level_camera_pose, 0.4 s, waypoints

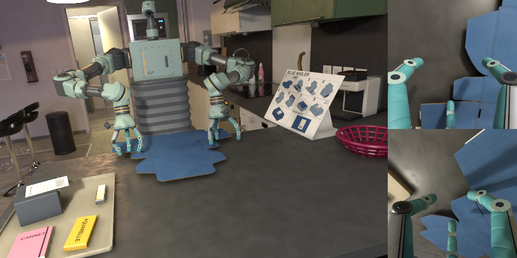R -301 398 1051, 8 97 -22, 76 8 65, 71, tips 0 -43 147, 42 17 147, -37 21 147. L 87 402 1108, 6 97 -22, -69 -12 -72, 126, tips 0 71 147, 60 -35 146, -61 -41 146. Base. Camera 451, -3 30 95, 100 9 0
R425600513508597478576508565071t500500500i500500500m500500500 L522600527506597478431488428126t500500500i500500500m500500500 B500500500

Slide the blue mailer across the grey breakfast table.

R422593540545589488583464542047t500512500i486500500m510494500 L502600531506599487468490406125m500506500
